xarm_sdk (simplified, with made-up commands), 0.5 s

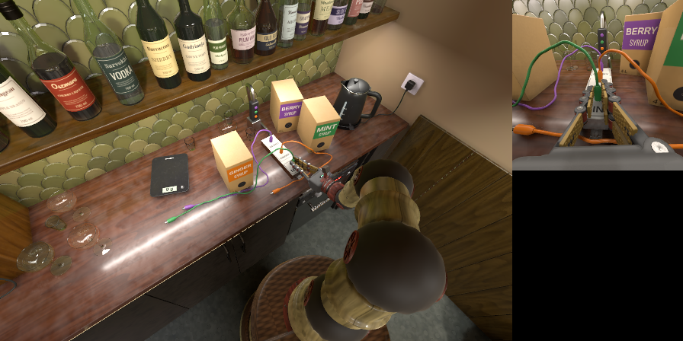R 592 -187 63, 91 36 -20, 36 -93 1, 14. Base. Camera 41 168 921, 54 -17 -83, -29 -96 0
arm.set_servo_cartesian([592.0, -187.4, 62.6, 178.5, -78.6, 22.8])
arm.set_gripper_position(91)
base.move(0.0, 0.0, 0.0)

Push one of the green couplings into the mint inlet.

arm.set_servo_cartesian([588.9, -184.9, 42.8, 180.3, -76.5, 20.7])
arm.set_gripper_position(1)
base.move(-0.1, 0.0, 0.0)
